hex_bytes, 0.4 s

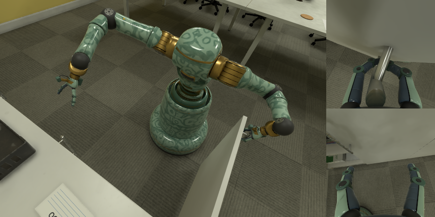R -355 561 455, -41 74 -53, -79 0 61, 83, tips 0 -49 96, 0 49 97. L 408 614 344, -54 82 16, 20 -6 98, 0, tips 0 4 93, 0 0 92. Camera 1234, 8 79 61, 99 -11 0

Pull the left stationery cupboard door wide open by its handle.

8008008008008008000008008008008008008006346F86BA91473E642FE98008448598007BA895
